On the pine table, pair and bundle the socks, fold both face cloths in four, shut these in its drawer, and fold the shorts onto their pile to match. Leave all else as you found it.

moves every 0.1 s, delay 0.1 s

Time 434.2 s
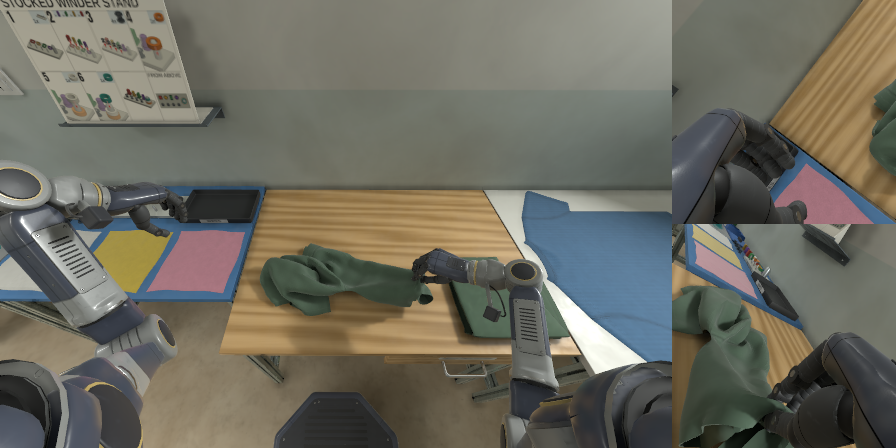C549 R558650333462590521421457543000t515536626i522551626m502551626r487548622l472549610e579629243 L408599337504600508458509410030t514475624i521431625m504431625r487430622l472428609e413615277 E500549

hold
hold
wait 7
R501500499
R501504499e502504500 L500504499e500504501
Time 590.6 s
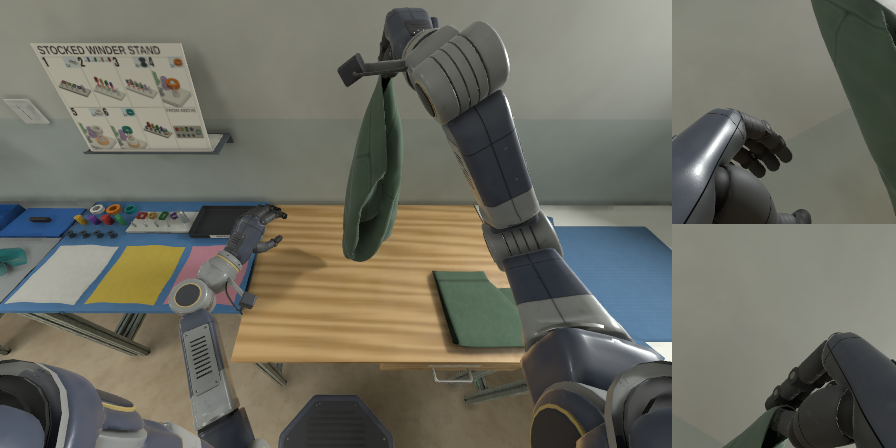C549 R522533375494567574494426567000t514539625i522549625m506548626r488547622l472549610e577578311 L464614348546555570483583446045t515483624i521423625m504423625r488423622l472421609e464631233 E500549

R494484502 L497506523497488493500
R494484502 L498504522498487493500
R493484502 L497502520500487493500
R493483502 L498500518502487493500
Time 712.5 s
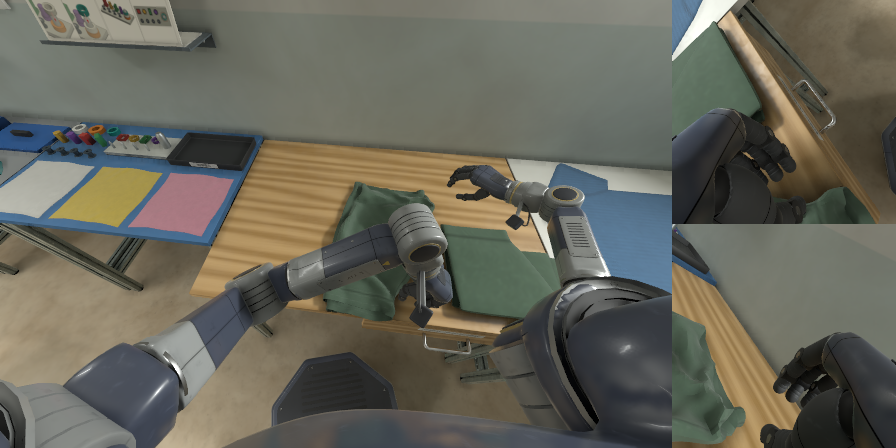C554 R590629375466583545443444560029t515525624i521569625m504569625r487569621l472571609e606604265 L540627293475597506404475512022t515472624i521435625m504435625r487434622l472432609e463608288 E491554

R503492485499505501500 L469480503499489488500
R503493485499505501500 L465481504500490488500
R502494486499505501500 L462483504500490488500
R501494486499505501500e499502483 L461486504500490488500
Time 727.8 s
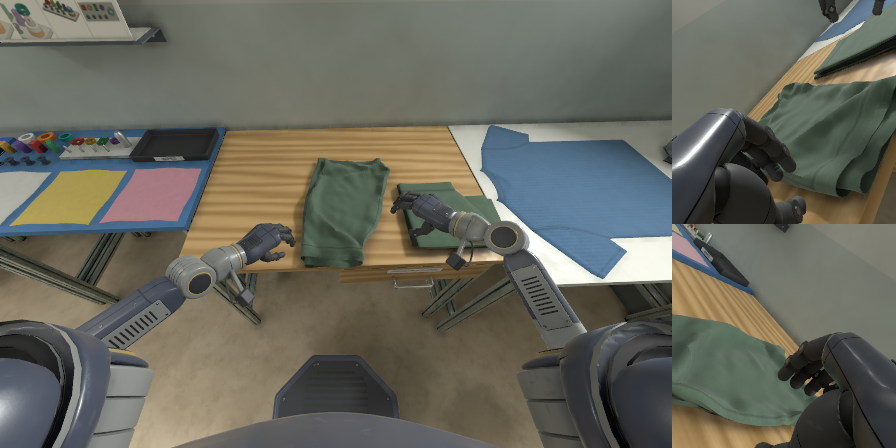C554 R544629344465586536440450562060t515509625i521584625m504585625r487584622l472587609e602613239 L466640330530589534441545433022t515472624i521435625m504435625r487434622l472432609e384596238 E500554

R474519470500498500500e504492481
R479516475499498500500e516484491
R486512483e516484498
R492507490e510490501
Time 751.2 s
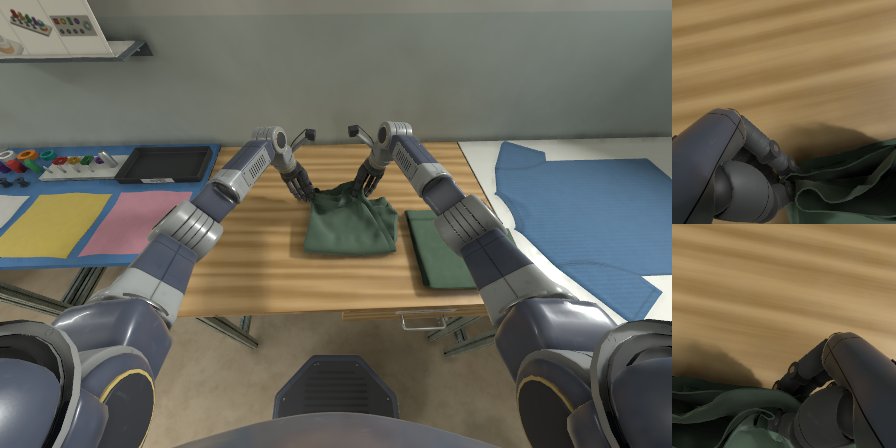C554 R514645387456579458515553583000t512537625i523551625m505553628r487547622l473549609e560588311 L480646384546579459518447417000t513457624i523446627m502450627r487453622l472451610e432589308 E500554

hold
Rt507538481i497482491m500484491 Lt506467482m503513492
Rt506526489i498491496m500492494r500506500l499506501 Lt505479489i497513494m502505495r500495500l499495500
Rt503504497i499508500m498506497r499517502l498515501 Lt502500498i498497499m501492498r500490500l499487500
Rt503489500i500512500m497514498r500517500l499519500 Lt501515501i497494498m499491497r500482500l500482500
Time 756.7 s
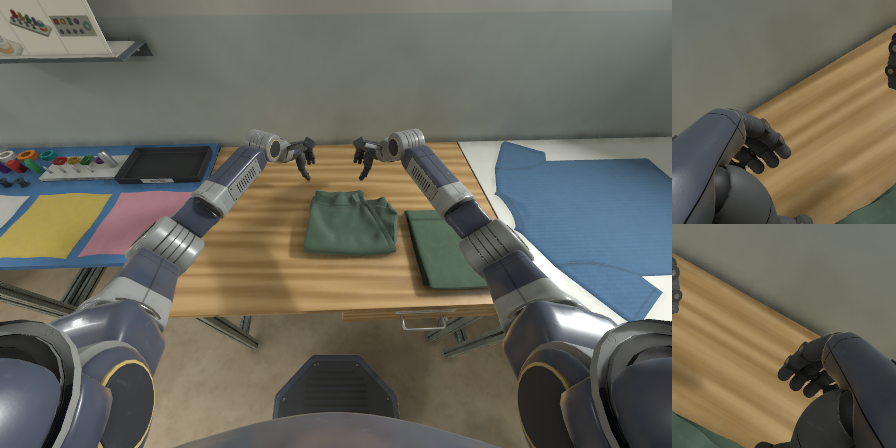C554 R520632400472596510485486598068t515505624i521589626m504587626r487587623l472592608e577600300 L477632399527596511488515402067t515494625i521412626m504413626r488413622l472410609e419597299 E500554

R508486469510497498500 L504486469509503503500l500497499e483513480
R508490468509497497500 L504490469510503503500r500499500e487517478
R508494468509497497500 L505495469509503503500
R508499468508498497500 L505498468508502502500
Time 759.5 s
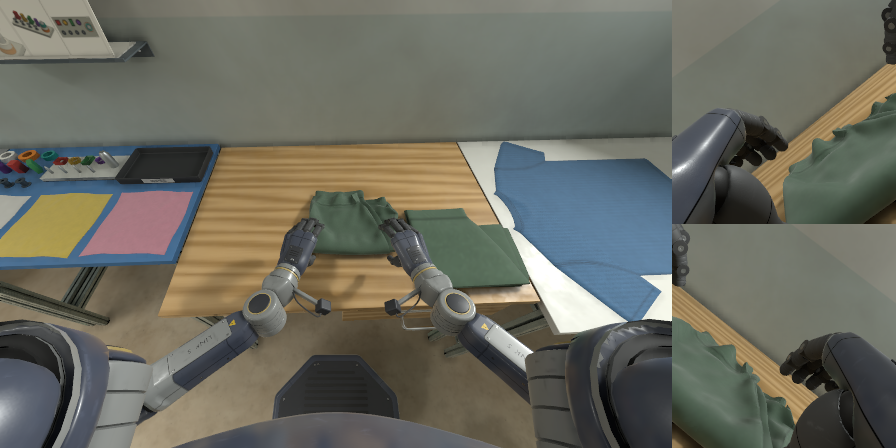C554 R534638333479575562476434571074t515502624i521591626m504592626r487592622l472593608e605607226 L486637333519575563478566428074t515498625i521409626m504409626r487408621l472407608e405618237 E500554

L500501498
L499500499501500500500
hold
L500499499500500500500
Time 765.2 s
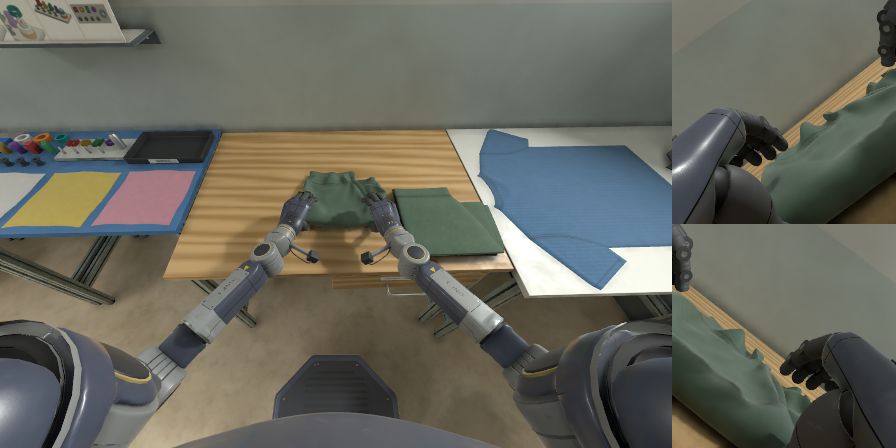C554 R525649369479574564477433571073t515503624i521591626m504592626r487592622l472593608e589621256 L479650370521575563477566429073t515497625i521409626m504409626r487408621l472407608e417624255 E500554

R499500507t500498500 L501500508
R499500506 L501500506
R499500504 L501501504t500501499
R500501502
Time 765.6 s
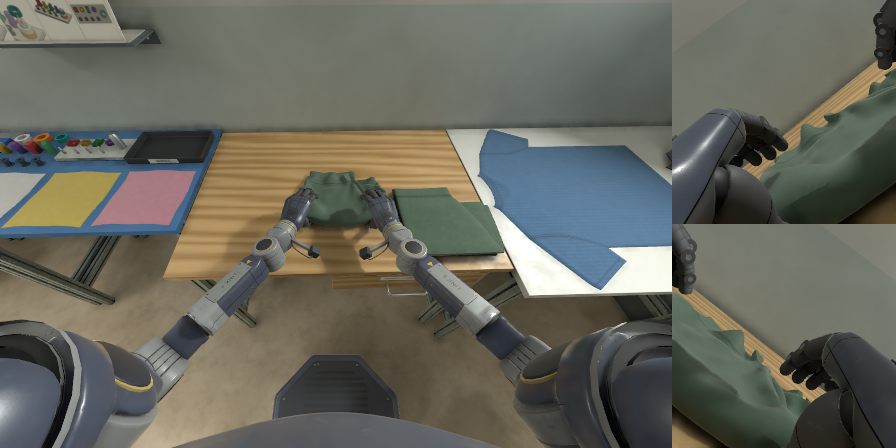C554 R525649372479574563477433571074t515503624i521591626m504592626r487592622l472593608e588621258 L479649372521575563477566429074t515498625i521409626m504409626r487408621l472407608e418624257 E500554

hold
Rt499498500 L500500500t499502500
hold
Rt499504500i500496500m500496500r500496500l500496501 Lt500494501i500503500m500504500r500505500l500504501
Rt499505500m500495500r500495500 Li500504500m500505500
Ri500496500r500495500l500495501 Li500504500r500505500l500505501
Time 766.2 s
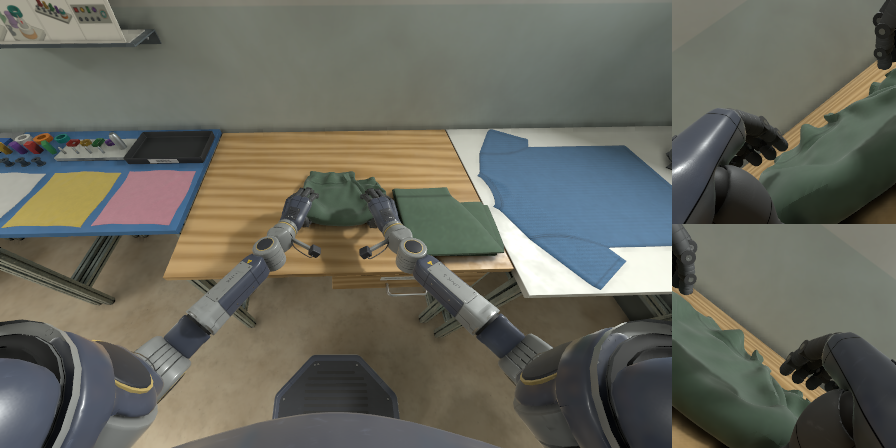C554 R525650372479575563477433571072t516503624i521590626m504591626r487591622l472592608e589621259 L480650373520575563477566429073t515497624i521409626m504410626r487409621l473408608e418624258 E500554

Rt500505500i500496500m500495500r500495500l500494500 L500499499t500496500i500504500m500505500r500505500l500507501
Ri500496500m500495500r500495500 Li500504500m500505500r500505500
Rt500504500i500496500m500495500r500495500l500495500 Lt500497500i500504500m500505500r500505500l500505500
Rt500504500i500495500m500495500r500495500l500495500 Lt500497500i500505500m500505500r500505500l500503500
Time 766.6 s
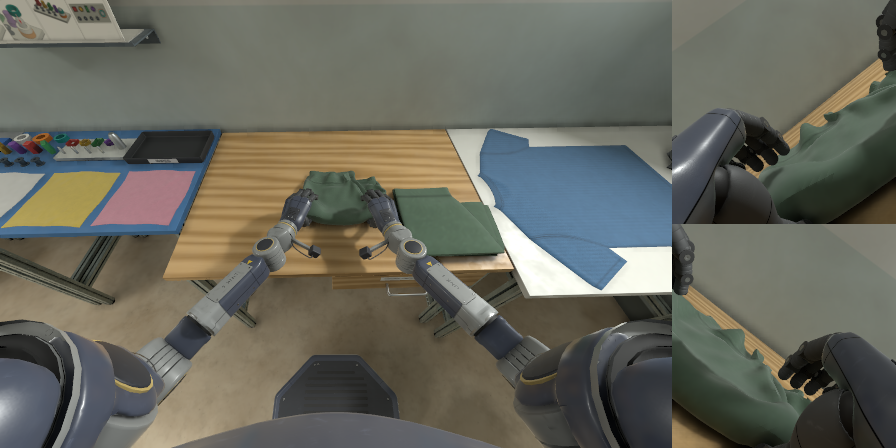C554 R525650372479574564477433571060t515509624i521585626m504584626r488584622l473584609e588622258 L479650372520575563477567429061t515491625i521415626m504417626r487416621l473416610e419624257 E500554

Rt500504500i500495500m500494500r500495500l500494500 Lt500496500i500505500m500506500r500505500l500503500
R500500499500500499500t500504500i500495500m500494500r500495500l500495500 Li500505500m500506500r500505500l500504500
Rt500504500i500495500m500494500r500495500l500495500 Lt500496500i500505500m500506500r500505500
R499499499500500500500t500504500i500495500m500494500r500495500l500495500 Lt500496500i500505500m500506500r500505500l500503500
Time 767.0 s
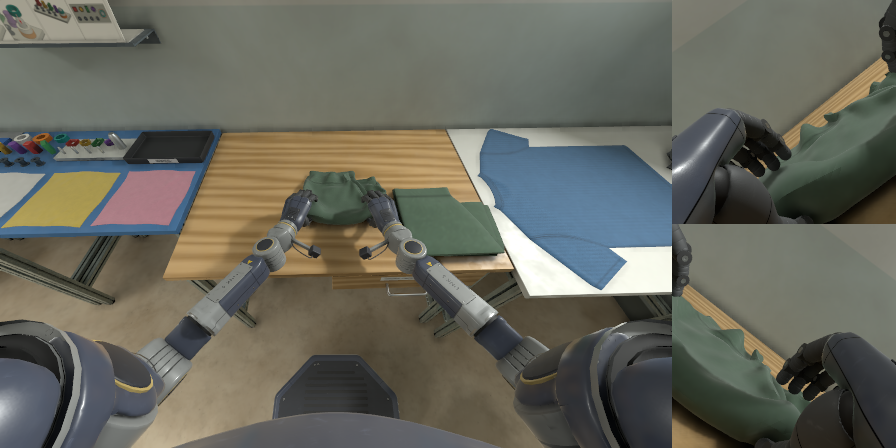C554 R525650372479574564477433571050t515513624i521579626m504577626r488578622l473577609e588622258 L480650372521575563477567429051t515488625i521421626m504424626r487422621l473420610e419625257 E500554

Rt500504500i500495500m500494500r500495500l500495500 Lt500495500i500505500m500506500r500505500l500504500
Rt500505500i500495500m500494500r500495500l500495500 Lt500495500i500506500m500506500r500505500l500504500
Rt500505500i500494500m500494500r500495500l500495500 Lt500495500i500506500m500506500r500505500l500504500
Rt500505500i500494500m500494500r500495500l500495500 Lt500495500i500506500m500506500r500505500l500504500
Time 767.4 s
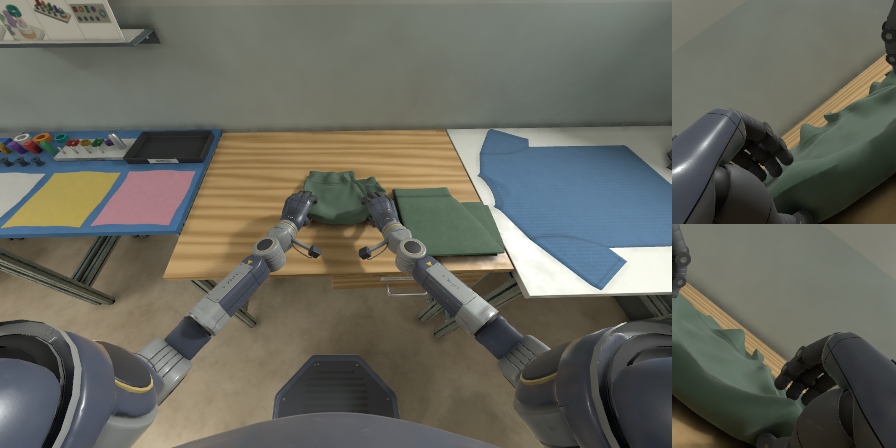C554 R525650372479574564477433571039t515517624i521573626m504570626r488572622l473571609e588621258 L480650372521575563477567429040t515484625i521427626m504431626r487429621l473425609e419625257 E500554

Rt500505500i500494500m500494500r500495500l500495500 Lt500494500i500506500m500506500r500505500l500504500
Rt500505500i500494500m500494500r500495500l500495500 Lt500494500i500506500m500506500r500505500l500504500
Rt500505500i500494500m500494500r500495500l500495500 Lt500494500i500506500m500506500r500505500l500505500
Rt500506500i500494500m500494500r500495500l500495500 Lt500493500i500506500m500506500r500505500l500505500
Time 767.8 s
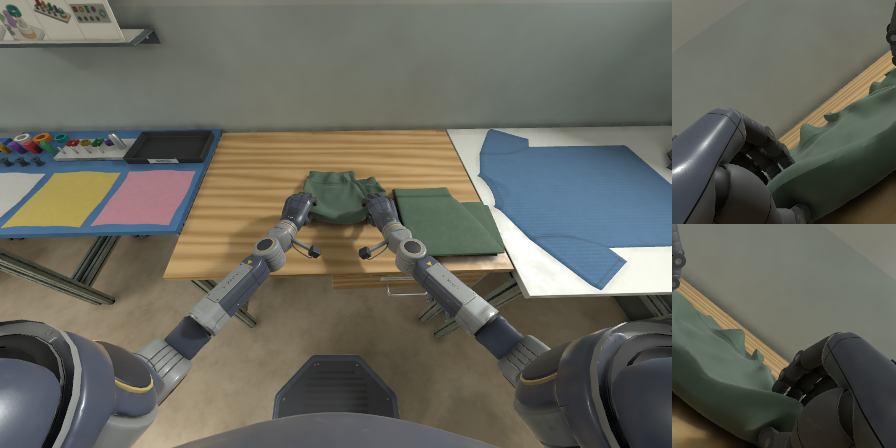C554 R525650372479574564477433571026t515523625i521565626m504562626r488565622l472565609e588621258 L480650372521575563477567429027t515478625i521435626m504438626r487435621l473430609e419625257 E500554

Rt500506500i500494500m500494500r500495500l500495500 Lt500493499i500506499m500507499r500505500l500505500
Rt500506500i500494500m500494500r500495500l500495500 Lt500493499i500506499m500507499r500505500l500506500
Rt500506500i500494500m500493499r500495500l500495500 Lt500494500i500506500m500506500r500505500l500506500
Rt500507500i500493500m500493499r500495500l500495500 Lm500506499r500505500l500506500
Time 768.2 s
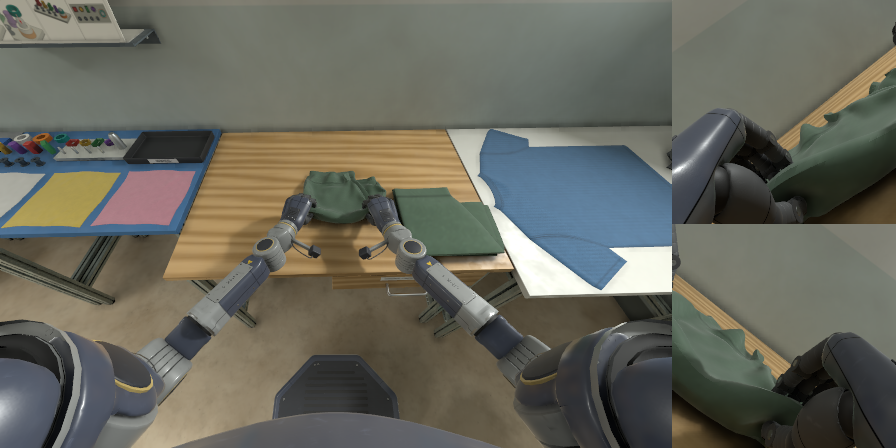C554 R525650372479574564477433571013t515528625i521558626m504556626r488559622l472558609e588621258 L480650372521575563477567429013t516472624i521442625m504446626r487441622l473437610e419625257 E500554

Rt500508499i500493499m500493499r500495500l500495500 Lt499494500i500505500m500506499r500505500l500506500
Rt500504499i500491498m500494499r500495500l500495500 Lt500492499i500507499m500506499r500505500l500506500
Rt501513497i500491497m501496498r500492500l500495500 Lt500495499i500507499r500505500l500506500
Rt502528491i499485495m501493496 Li500507499r500505500l500506500
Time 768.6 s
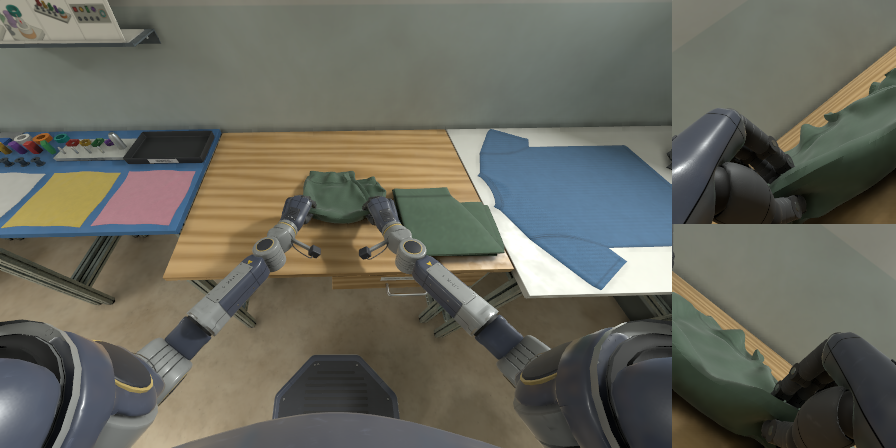C554 R525650372479574564477433571008t515528626i521553626m503550627r488552622l472551609e588621258 L480650372521575563477567429008t515470626i521446626m504449627r487448622l472445610e419625257 E500554

Rt504540483i498480491m501490494 Lt501487497m500506497r500504500l500505500
Rt505541481i497479490m501488493 Lt502472491i499512495m501509495
Ri497478490 Lt504461484i498517492m502512493
Lt505459481i497520490m502513492
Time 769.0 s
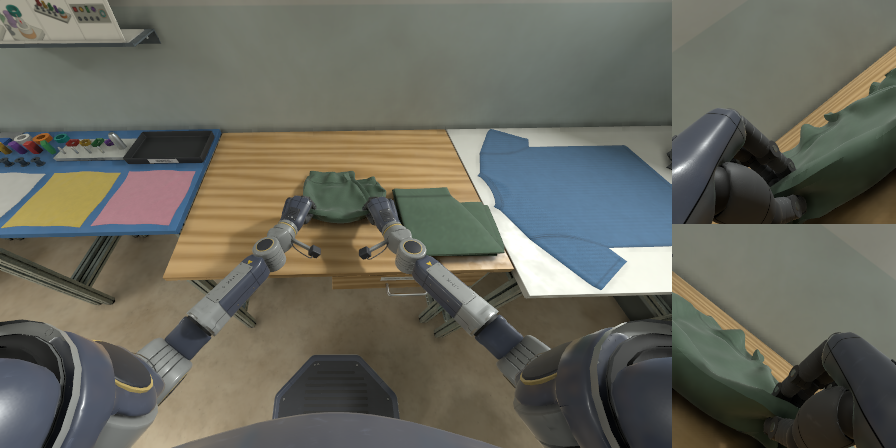C554 R525650372479574564477433571004t514533625i521552626m503551626r487548622l472549609e588621258 L480650372521575563477567429006t515470626i522449626m503450627r487452622l472451610e419625257 E500554

Rm501487493
R500500499t505539481 L500501499t505460481m504512493
hold
R501501499 L500501499
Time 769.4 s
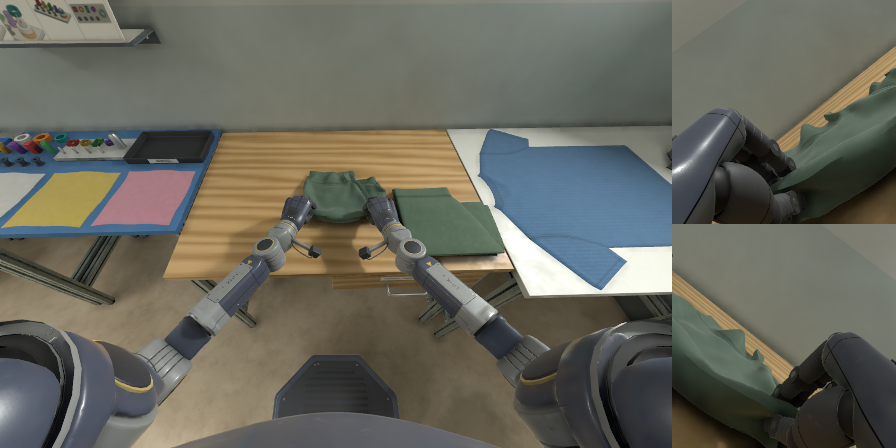C554 R525650372479574564477433571003t514533625i521551626m504551627r487548622l472549609e588622258 L480650372521575563477567429004t515468625i522448626m501450627r487452622l472451610e419625256 E500554

Ri498478489m501486493 Lt504460481
R500501500
L499501500
R500501499
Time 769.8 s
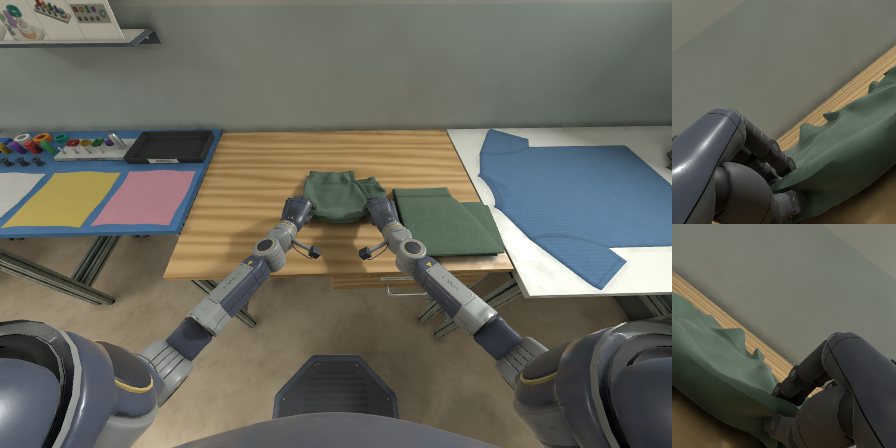C554 R525651372479574564477433571003t515533625i521552626m506551627r487548622l472549609e587622258 L480650372521575563477567429004t515468625i522448626m501450627r487452622l472451610e420625256 E500554

L500501499
R500501499 L500501499
hold
L500501500
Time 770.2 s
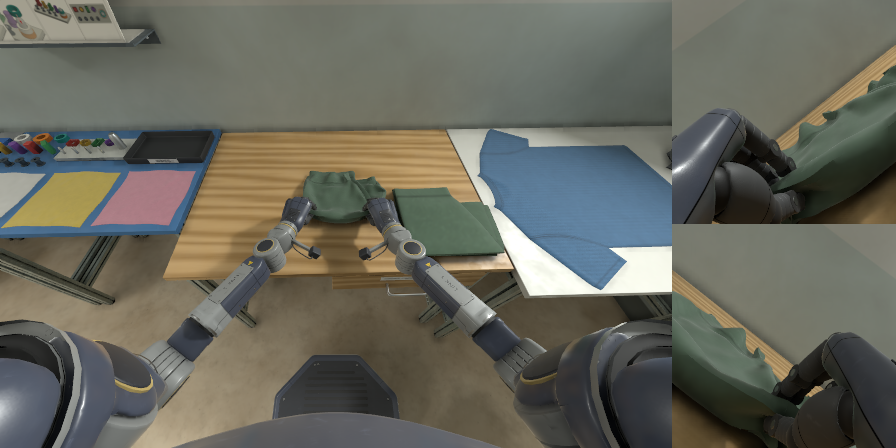C554 R525651372479574564477433571003t515533625i521552626m506551627r487548622l472549609e586622257 L480651372521575563477567429004t515468625i522448626m501450627r487452622l472451610e420625256 E500554

R500501500e501499502 L500502500
hold
R500501499 L499501499
L499501499
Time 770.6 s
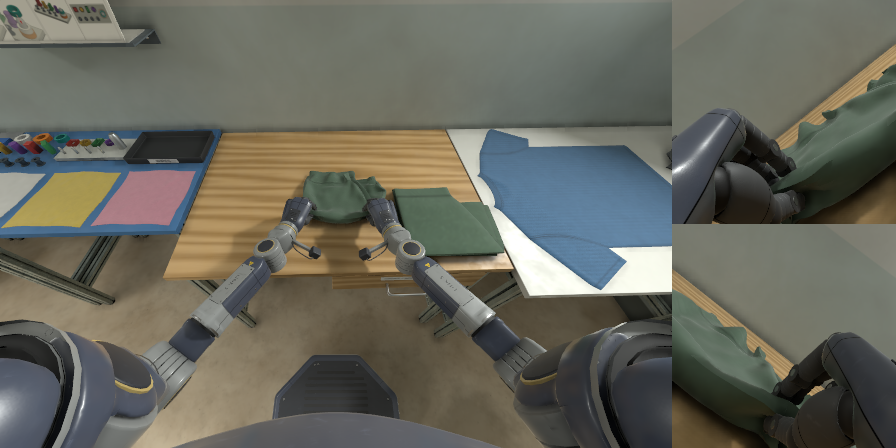C554 R525651372479574564477433571003t515533625i521552626m506551627r487548622l472549609e586622257 L480651372521575563477567429004t515468625i522448626m501450627r487452622l472451610e421626256 E500554

L500502499
R500501500
L500502500
R499501499
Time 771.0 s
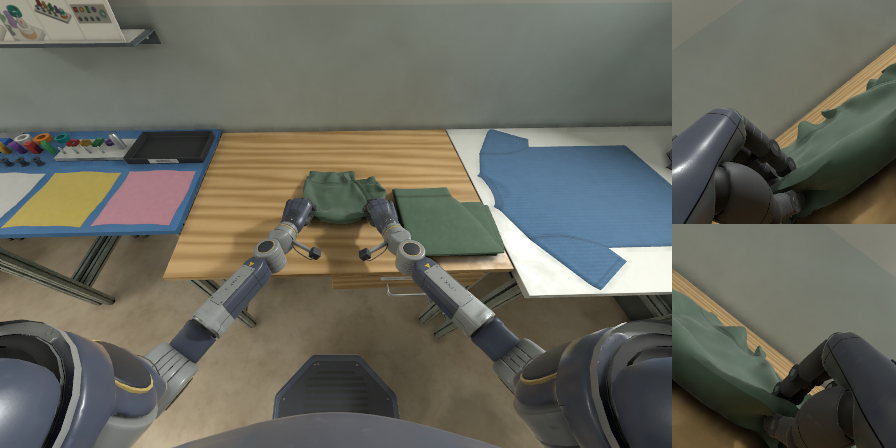C554 R525652372479574564477433571003t515533625i521552626m506552627r487548622l472549609e586623257 L480652372521574563477567429004t515468625i522448626m501450627r487452622l472451610e422626255 E500554

hold
R500501500 L499502499
R500501500
L499502500
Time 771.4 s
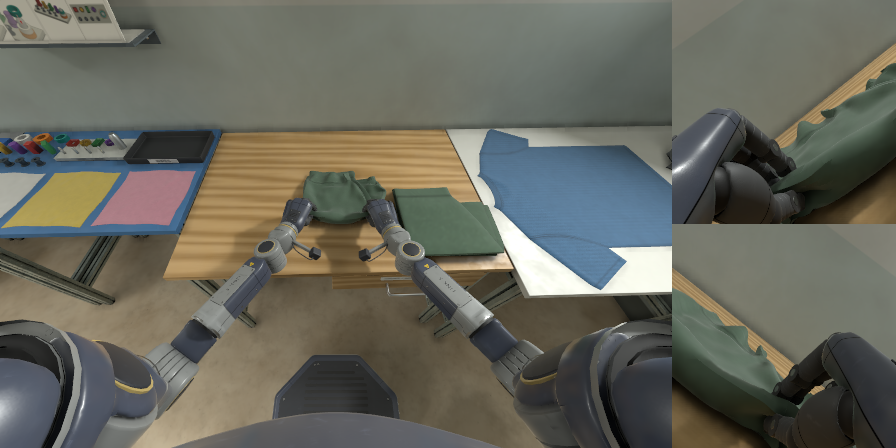C554 R525652372479574564477433571003t515533625i521552626m506552627r487548622l472549609e585623257 L480652372521574563477567429004t515468625i522448626m501450627r487452622l472451610e422626255 E500554

R500501499
R500502499
L499502500
R500501500
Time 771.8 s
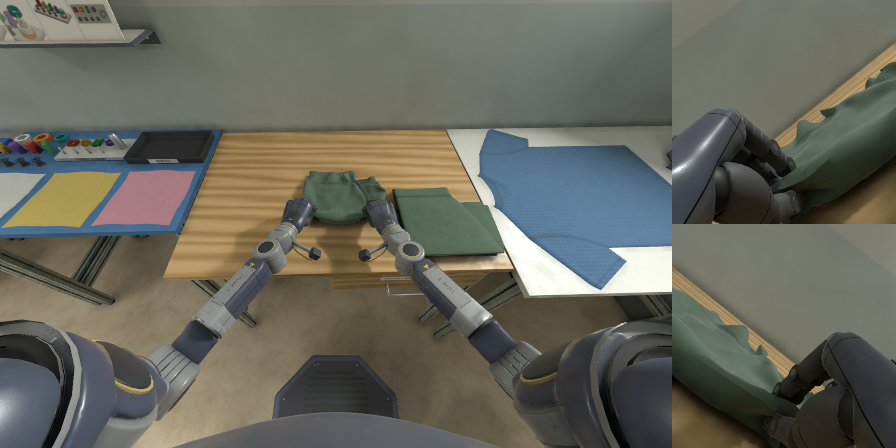C554 R525653372479574564477433571003t515533625i521552626m507552627r487548622l472549609e584624256 L480653372521574564477567429004t515468625i522448626m501450627r487452622l472451610e422626255 E500554

L500502499
hold
R500501500
hold
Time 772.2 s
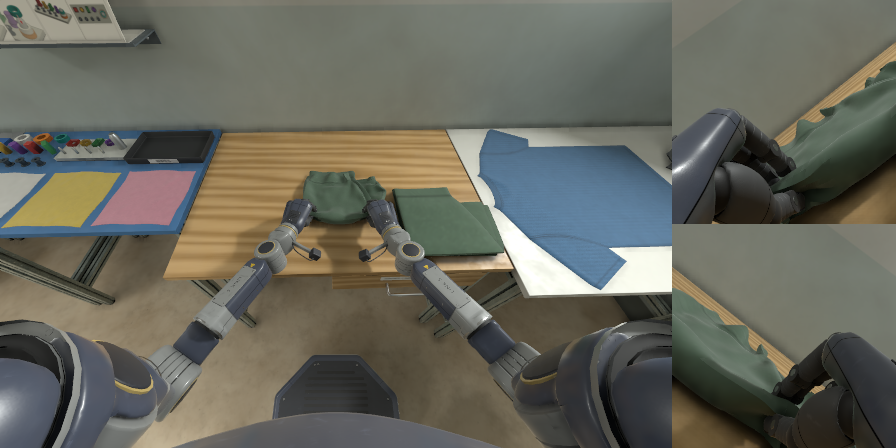C554 R525653372479574564477433571003t515533625i521552626m507552627r487548622l472549609e584624256 L480653372521574564477567429004t515468625i522448626m501450627r487452622l472451610e423627255 E500554

hold
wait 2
R500498500 L499498500
R500495500499500500500 L499495501499499500500
R500490501498500499500 L499491502498499500500e479488517
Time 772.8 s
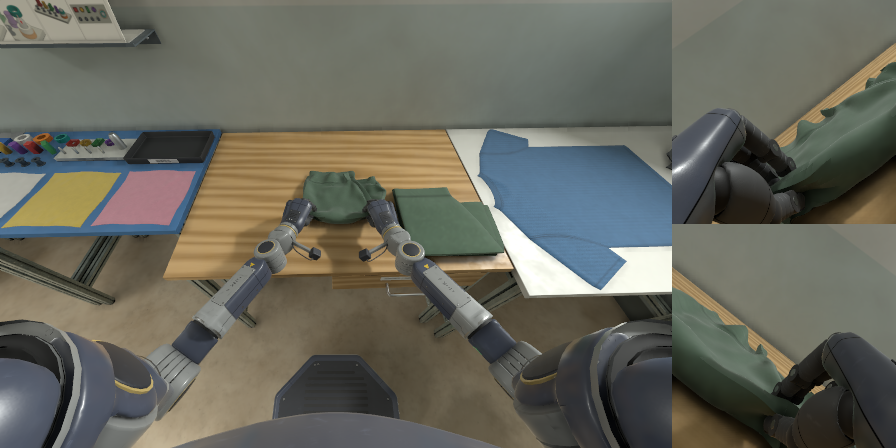C554 R525652372479575563477434571003t515533625i521552626m506552627r487548622l472549609e586622258 L479652373520575563477566429004t515468625i522448626m501450627r487452622l472451610e421626256 E500554

R500486501497500499500 L500488501498500501500e473483522
R500485501497501499500 L500486500497500501500e474481522
R500484500497501499500 L500484499497500501500
R500484500497500499500 L500483500497500501500
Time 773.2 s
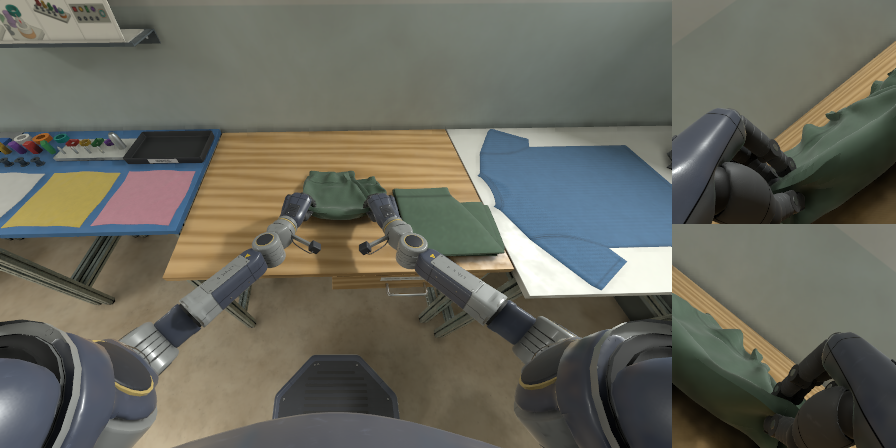C554 R525646372481578560477437574003t515533625i521552626m506551627r487548622l472549609e596613267 L479646373519578560477563426004t515468625i522449626m502450627r487452622l472451610e410618264 E500554

R500484500497500499500 L499484500497500501500
R500484500497500499500 L499485500497499501500
R500484501497500499500 L500484500497499501500
R500484501497501499500 L500484501497500501500
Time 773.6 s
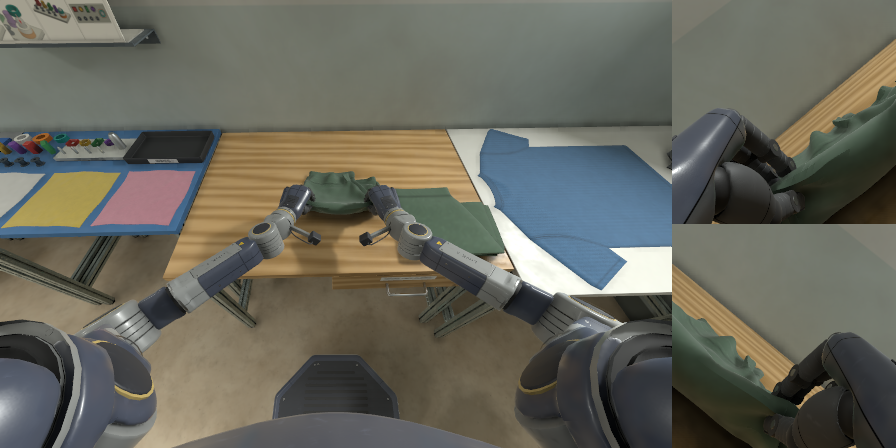C554 R525640373482580557476441577003t515533625i521552626m506551627r487548622l472549609e601606273 L479641373518580557477560423004t515468625i522449626m502450627r487452622l472451610e405612270 E500554

R500485500497500499500e508479517 L500486501497500501500
R500489500498500499500e506483513 L500489500498500501500
R500493500e503490508 L500492499499500501500
R500496499
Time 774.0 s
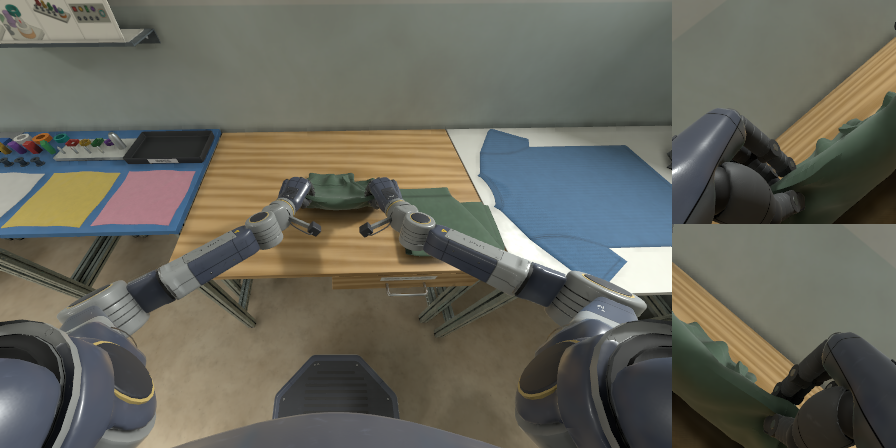C554 R525635373484583554475444579003t515533625i521552626m507551627r487548622l472549609e604598279 L479635374517583554476556421004t515468625i522449626m502450627r487452622l472451610e402605277 E500554

hold
L499499499
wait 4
R500498499 L500498499
R500495500499500500500 L500496500499500500500
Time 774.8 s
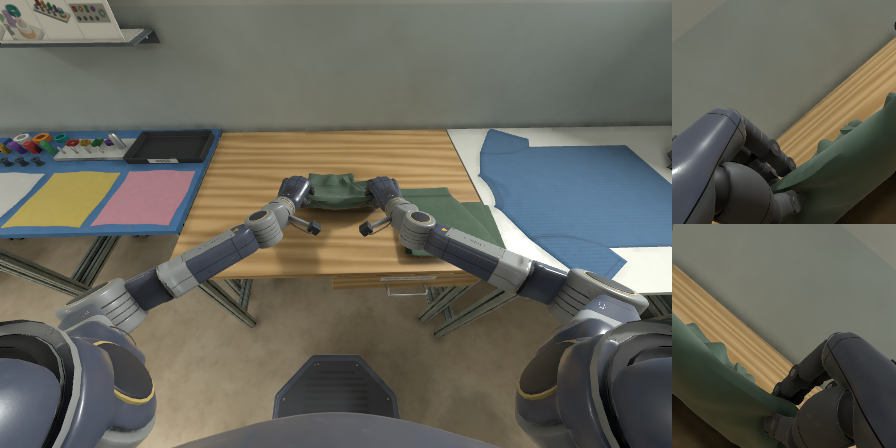C554 R525635373484583554476444579003t515533625i521552626m507551627r487548622l472549609e604597280 L479635374516583554476556421003t515468625i522449626m502450627r487452622l472451610e401604277 E500554

R500492502498499500500 L500492502
R501487504498499500500 L499487504498501500500
R501483506497499500500 L499483506497502500500e492474519
R501481507497498500500 L499481508497502500500e493470521
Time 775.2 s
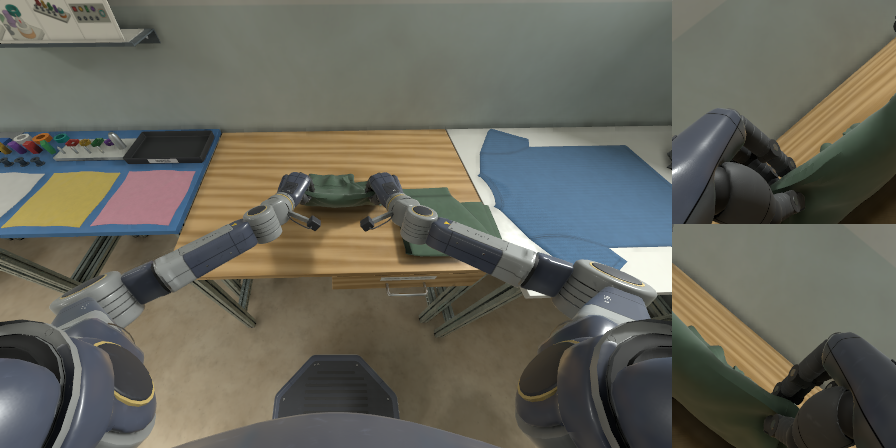C554 R525632374483584552475446580003t515533625i521551626m507551627r487548622l472549609e606593283 L479632375517584552475555420003t515468625i522449626m502450627r487452622l472451610e400601280 E500554

R501480508497498500500 L499481508497501500500
R501480509496499500500 L499480508496501500500
R501480509496499500500 L499480509496502500500
R500481509497498500500 L499481509497502500500
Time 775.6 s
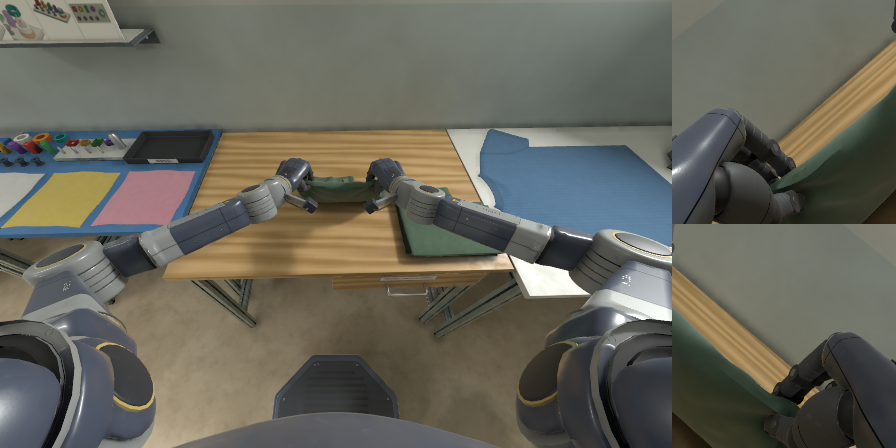C554 R525624378482587547473450582003t514533625i521551626m507552627r487548622l472549609e607580290 L479624379518586547474550418003t515468625i522449626m502450627r487452622l472451610e397588288 E500554

R500481510497498500500e498467513 L499481509497501500500
R500481510497499500500e496465513 L499481510497501500500
R501481510497499500500e495465511 L500481510497501501500
R501482510497499499500e493465511 L500482510497500501500
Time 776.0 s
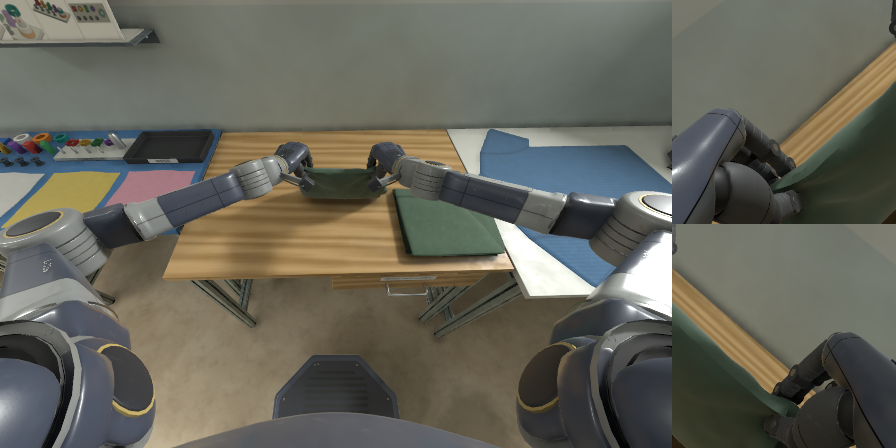C554 R525616383481589542471454584003t514533625i521551626m507552627r487548622l472549609e607565295 L479616383520589542472546416003t515468625i522449626m502450627r487452622l472451610e396575294 E500554

R500482511497500499500e490467510 L500482511497500501500e504486507
R500482512498500499500e488468510 L499483512498500501500e507471511
R500483512498500499500 L500484512498500501500
R500483512497500499500 L500482512498500501500
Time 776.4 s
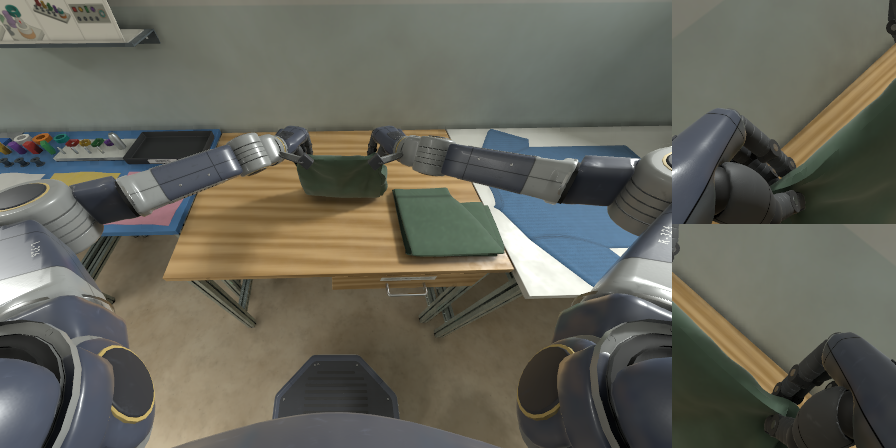C554 R526607389482591537470459586003t514533625i521551626m507552627r487548622l472549609e601547300 L479607389518591538471541414003t515468625i522449626m502450627r487452622l472451610e399559300 E500554

R500483512497500499500 L500483512497500501500
R500482512498500499500 L499482512497500501500
R500482511498500499500i497478490 L500482512498500501500
R500482511498500499500e485483504 L500482512498500501500
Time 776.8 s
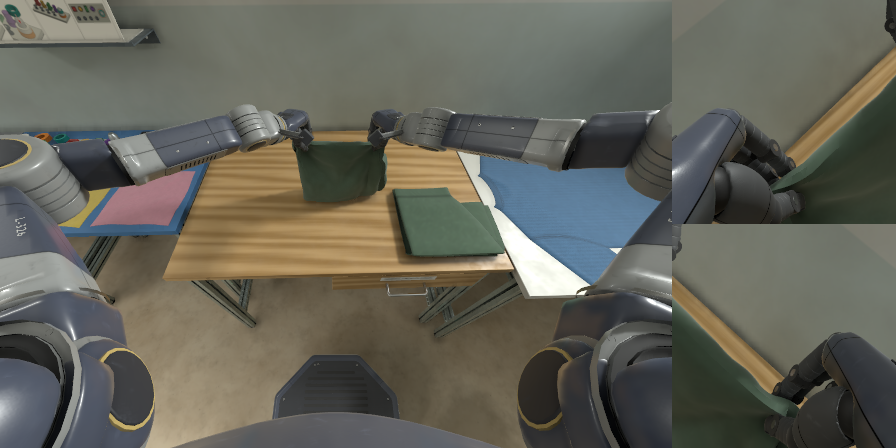C554 R525601394483593534470462588003t514533625i521551626m507552627r487548622l472549609e595537302 L479601394517593534470537412003t515468625i522449626m502450627r487452622l472451610e403551303 E500554

R500481511498500499500e491495504 L500482511498500501500
R500482510498500499500e495502504 L500482510498500501500e511487505
R501482509498500499500 L500482510498500501500
R500483509498500500500 L500482510498500501500
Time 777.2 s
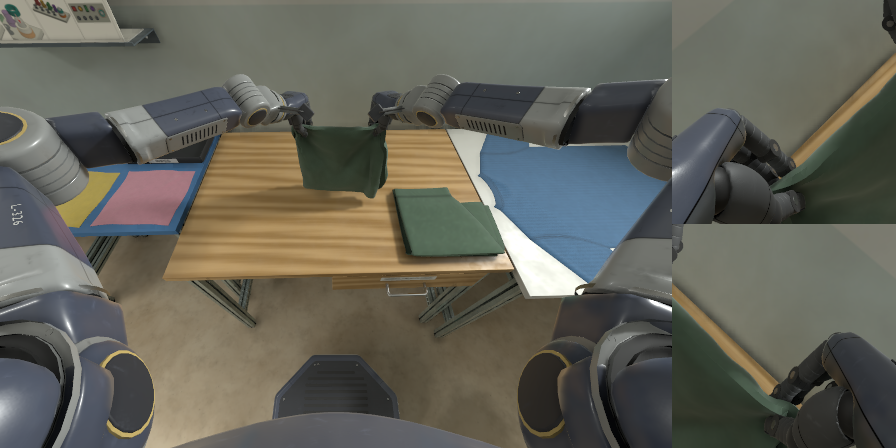C554 R525593400484594531469466589003t514533625i522551626m507552627r487548622l472549609e591532303 L479594400516594530470534411003t515468625i522449626m502451627r487452622l472451610e407544305 E500554

R500484508498500500500 L500483508
R499488505498500499500 L500487506499500501500
R500491503 L499491503
R500494501 L499495501
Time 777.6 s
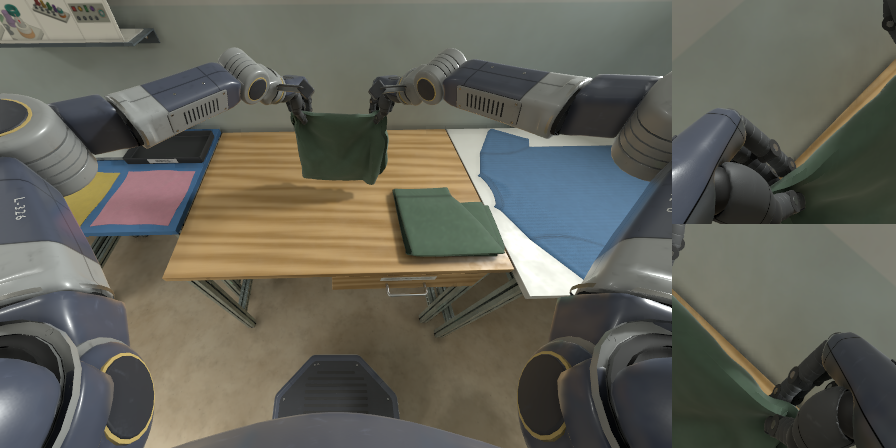C555 R525587404485595528469469590003t514533625i522551626m507552627r487548622l472549609e589533305 L479587404515595527469531410003t515468625i522449626m502451627r487452622l472451610e411543307 E500554

L500498499
hold
L500499498
hold
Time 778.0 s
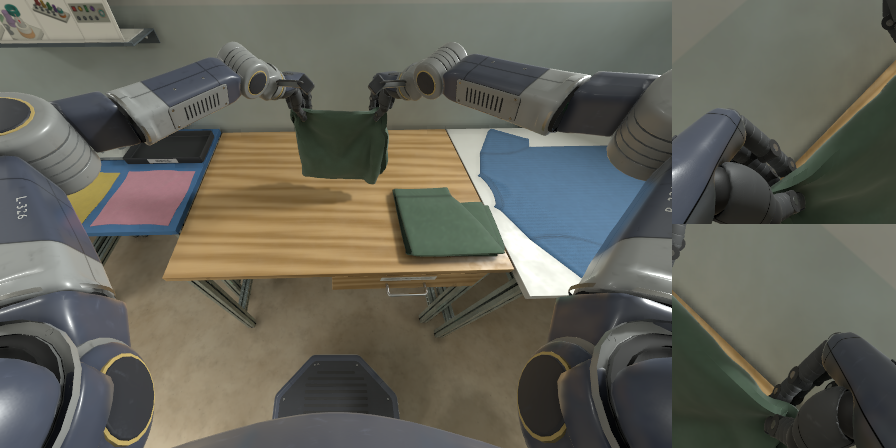C555 R525586404485595528469469590003t514533625i522551626m507552627r487548622l472549609e589533305 L479586405515595528469531410003t515468625i522449626m502451627r487452622l472451610e411543307 E500554

R500499498
hold
hold
hold
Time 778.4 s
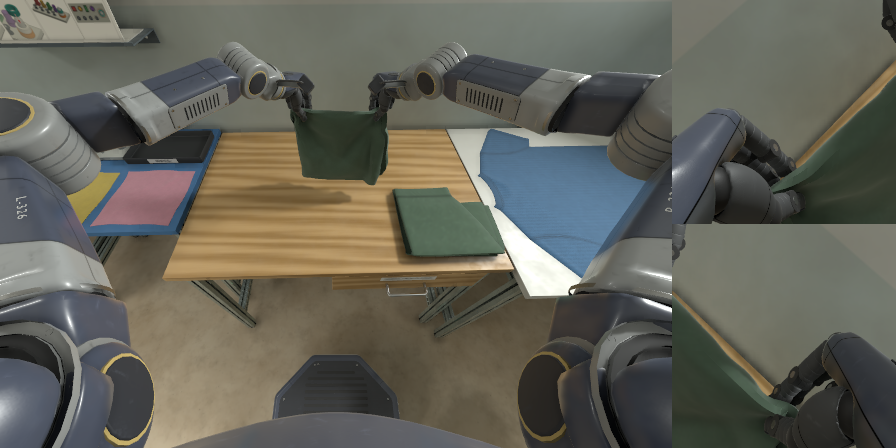C555 R525586404485595528469469590003t514533625i522551626m507552627r487548622l472549609e589533305 L479586405515595528469531410003t515468625i522449626m502451627r487452622l472451610e411543307 E500554

hold
hold
hold
hold
